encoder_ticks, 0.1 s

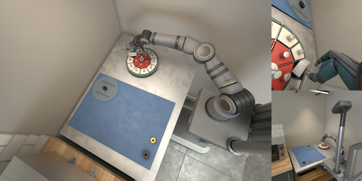R joints 44 76 69 51 -73 40 -28, 702 -186 99, 18 -38 -91, 90 43 0, 15, tips 13 20 104, 13 59 105, 5 37 62. Torso joints 581. Base. Camera 342 320 855, 24 -28 -93, -90 -43 -10
2551,2908,2833,2629,1223,2504,1733,15,13,20,104,13,59,105,5,37,62,581,0,0,2048

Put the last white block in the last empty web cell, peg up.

2548,2917,2831,2621,1222,2499,1726,15,13,20,104,13,59,105,5,37,62,581,0,0,2048
